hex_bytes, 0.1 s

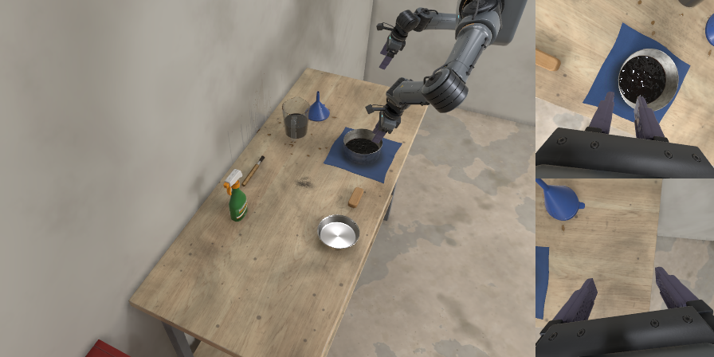R 468 1151 1804, -32 94 14, 20 -7 98, 94. L 367 1196 1341, -28 95 14, 19 -9 98, 35. Base. Camera 1361, -3 73 69, 100 5 0

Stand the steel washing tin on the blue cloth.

800800800800800800000800800800800800800A13800800800
